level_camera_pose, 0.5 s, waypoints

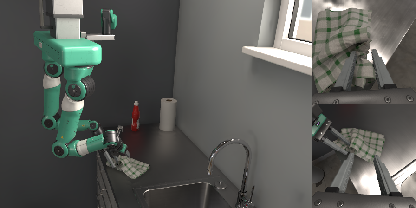R -121 772 1436, 18 68 72, 95 8 -31, 44. L -171 899 1555, 54 77 -34, -53 0 -85, 34. Base. Camera 927, 2 33 94, 100 -6 0
R470693609518568572595508469044 L457725639554577466447500415034 B500500500

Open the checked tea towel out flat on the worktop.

L453706641559571461445500417034
